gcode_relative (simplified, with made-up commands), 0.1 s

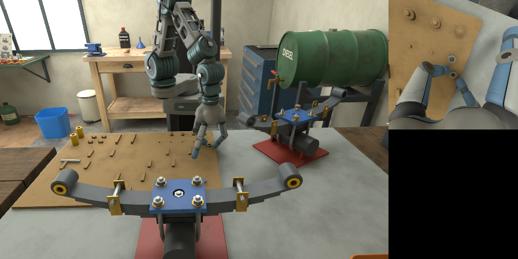R 447 99 26, 0 0 -100, 48 88 0, 25, tips 0 -22 157, 124 0 138, 0 22 157, -124 0 138. Base. Camera 1216 36 487, -89 1 -46, 2 100 -2

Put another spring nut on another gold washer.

G91 G1 X0.0 Y0.0 Z0.0 A0.0 B0.0 C0.0 S16.2
